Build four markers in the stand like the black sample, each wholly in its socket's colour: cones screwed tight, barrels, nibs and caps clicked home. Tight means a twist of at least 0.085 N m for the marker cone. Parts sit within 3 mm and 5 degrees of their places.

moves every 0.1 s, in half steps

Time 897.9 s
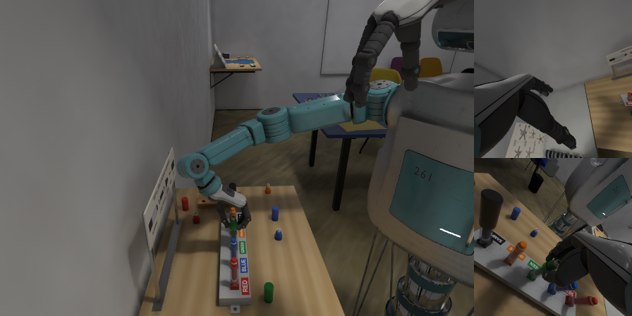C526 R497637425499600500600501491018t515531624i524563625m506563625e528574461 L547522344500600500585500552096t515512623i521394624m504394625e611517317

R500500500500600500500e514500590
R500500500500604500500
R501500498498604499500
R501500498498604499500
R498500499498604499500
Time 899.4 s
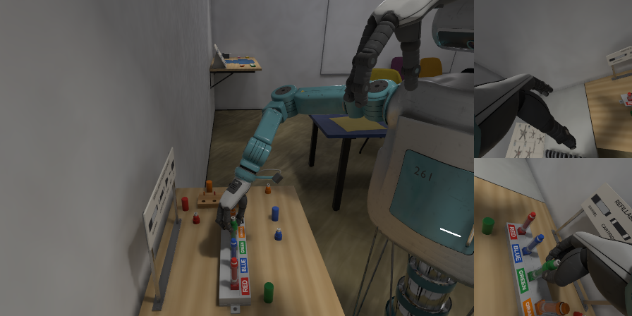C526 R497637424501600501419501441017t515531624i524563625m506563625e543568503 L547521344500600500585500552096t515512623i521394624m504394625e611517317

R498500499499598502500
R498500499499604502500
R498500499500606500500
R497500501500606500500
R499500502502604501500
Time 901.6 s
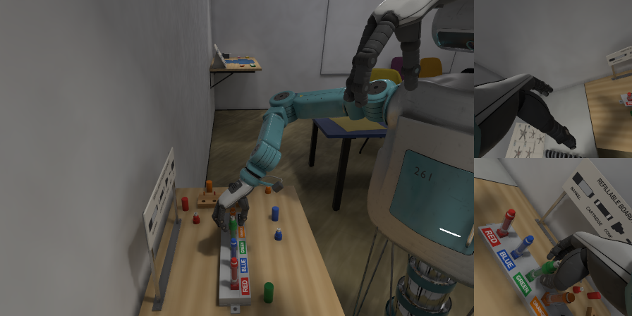C526 R497637425501600501409501459034t515522624i524571626m506570625e542571501 L547521344500600500585500552096t515512623i521394624m504394625e611517317

R500500500498412499500
R498498499498424499500t500501500
R498498499498430499500
R498500499498430499500
R500500500500430500500
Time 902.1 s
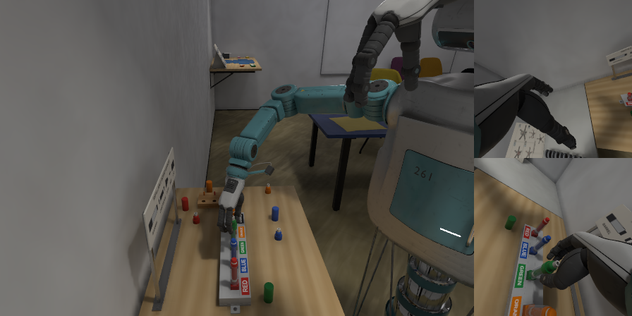C526 R496637425501600501458501409033t515523624i524571626m507570625e543567503 L547522344500600500585500552096t515512623i521394624m504394625e611517317

R501500498500428500500e481506473
R501500496500418500500
R501498496497408501500
R503500497498430499500
R503500499
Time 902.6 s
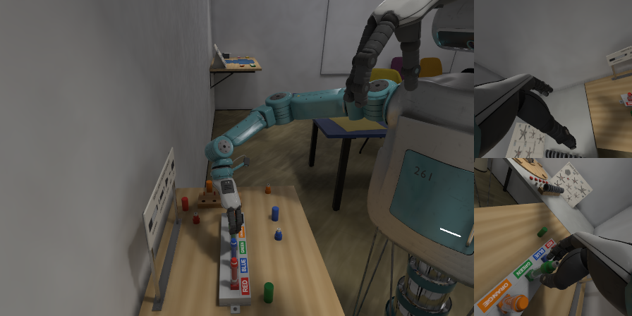C526 R496637424501600500525500403033t515523624i524571626m507570625e537571493 L547522344500600500585500552096t515512623i521394624m504394625e611517317

hold
R500498500499500502500
R500500500
R500500500500500500500
Rt500502500i500498500m500498500
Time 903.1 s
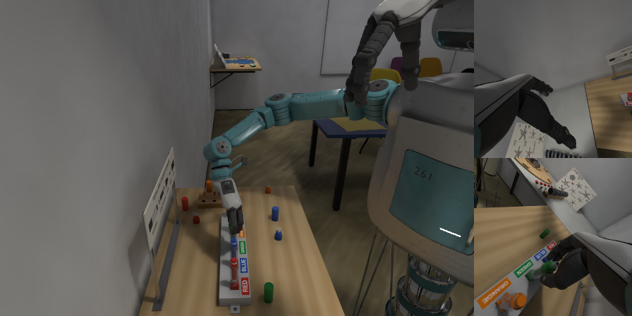C526 R497637424500600500528500404033t515523624i524571626m507570625e537571492 L547522344500600500585500552096t515512623i521394624m504394625e611517317

R497500501500502500500t500505500i500494500m500495500
R497502501500504500500t500505500m500495500
R497502501500506500500t500505500i500494500m500495500
R500500500500506500500t499500500i500494500m500495500
R500500500500506500500t500499500i500494500m500495500
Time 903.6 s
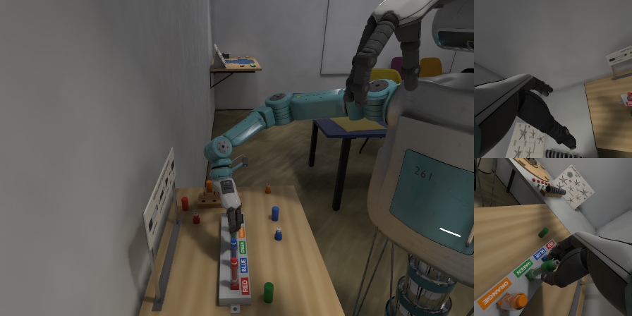C526 R496637424500600500524500403022t515527625i524563626m507563625e537571493 L547521344500600500585500552096t515512623i521394624m504394625e611517317

R500500500500506500500i500499500m500495500
R500500500502506501500m500494500
R500500500502504501500m500494500
R500500500500504500500t500505499i499496499m500498499
R499502502500508500500t501513497i499492498m499496497
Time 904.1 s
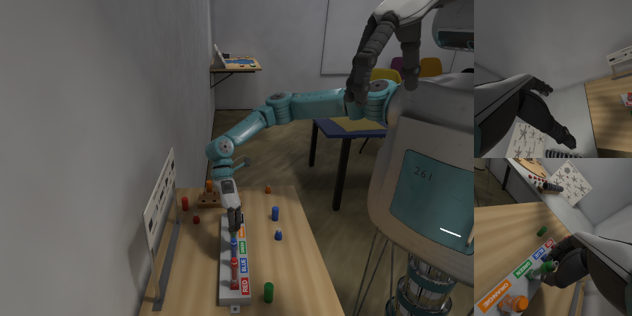C526 R496637424500600501519501402019t515526625i524561626m507559626e537571494 L547522344500600500585500552096t515512623i521394624m504394625e611517317

R499502502500536500500t502521494i498489496m499493495
R499502502500568500500t502521494i498489497m499492496
R501500503500580500500t502516496i498491498m500494498
R502500501500574500500t503517495i498490497m500494497
R502500501498570499500t504519494i498488496m500492496
